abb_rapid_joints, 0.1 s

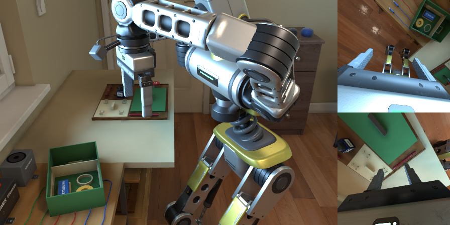R joints 83 131 -84 132 -86 87 -34, 159 -474 139, 0 0 -100, -58 82 0, 57. L joints 138 34 -106 97 -50 98 -120, 382 132 368, 0 0 -100, 0 -100 0, 110. Torso joints 343. Base. Camera 612 793 698, -38 -80 -46, -90 43 -2
T_ROB_R: MoveAbsJ [83.1,131.0,-84.4,131.9,-86.2,87.3,-34.2], vmax, fine, tool0;
T_ROB_R: g_MoveTo 56.9;
T_ROB_L: MoveAbsJ [137.6,33.5,-105.6,96.6,-50.1,98.0,-119.5], vmax, fine, tool0;
T_ROB_L: g_MoveTo 110.0;
Set_torso [342.6];
Set_base [0.0,0.0,0.0];

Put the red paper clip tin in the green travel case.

T_ROB_R: MoveAbsJ [83.7,136.9,-85.5,125.2,-86.3,87.7,-46.9], vmax, fine, tool0;
T_ROB_L: MoveAbsJ [137.7,33.4,-105.5,96.3,-50.0,98.2,-119.6], vmax, fine, tool0;
Set_torso [341.2];
Set_base [-0.2,0.0,0.0];
